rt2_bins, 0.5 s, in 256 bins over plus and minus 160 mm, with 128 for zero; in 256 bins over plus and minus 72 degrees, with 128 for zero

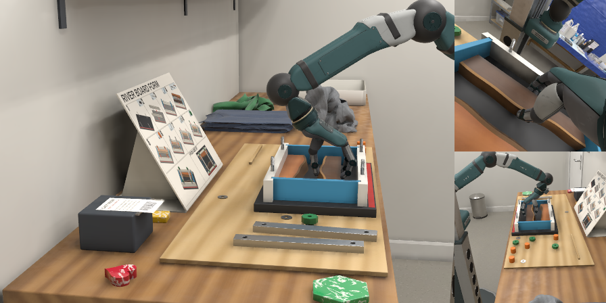R 150 -479 56, -17 -2 -99, -1 100 -2, 45, tips 14 17 124, 20 77 125, 4 77 125. Base. Camera 1685 -431 462, -96 -19 -23, -19 98 -1

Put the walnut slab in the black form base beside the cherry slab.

0 128 128 128 128 128 128 80 126 94 134 128 153 131 128 145 129 128 128 128
